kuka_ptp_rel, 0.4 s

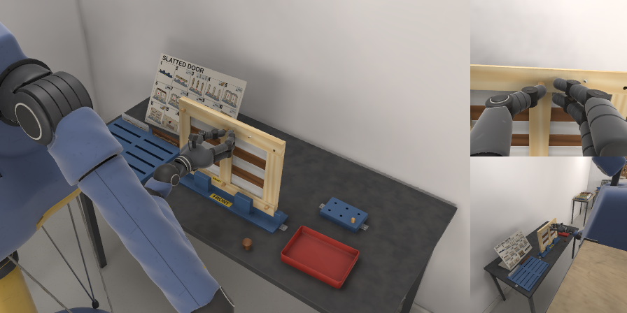R joints -3 50 -53 135 65 -24 101, 613 -278 289, 100 -3 -2, -3 -100 -1, 10, tips 0 -15 175, 15 17 178, -15 17 178. Torso joints 812. Base. Camera -453 -1115 1331, 62 46 -64, 60 -80 0

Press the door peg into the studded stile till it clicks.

PTP_REL {A1 -2.47, A2 0.60, A3 -0.93, A4 2.06, A5 2.02, A6 2.19, A7 -1.82}
GRIP(21.2)
SET_thumb({thumb_x 0.0, thumb_y -5.8, thumb_z 1.8})
